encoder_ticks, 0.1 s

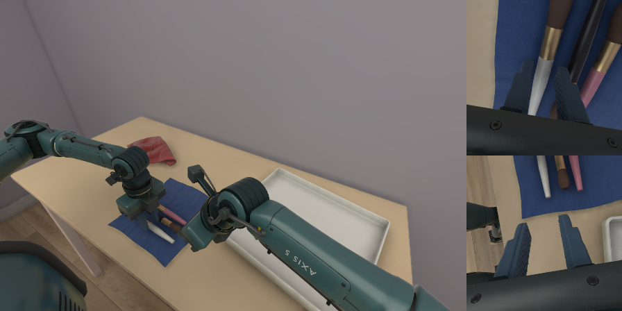R joints 98 51 -92 127 -75 53 -15, 356 -41 140, 2 62 -79, 100 -3 1, 32. L joints 85 42 -89 121 85 -89 -13, 367 131 36, -1 -1 -100, 100 -4 -1, 24. Torso joints 276. Base. Camera 148 -271 548, 70 42 -58, 52 -85 1
3163,2625,1002,3493,1199,2653,1873,32,3011,2528,1031,3428,3020,1032,1900,24,276,0,0,2048

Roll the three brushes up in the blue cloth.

3191,2534,974,3487,1144,2684,1983,32,3042,2557,1060,3450,3071,999,1893,32,276,0,0,2048
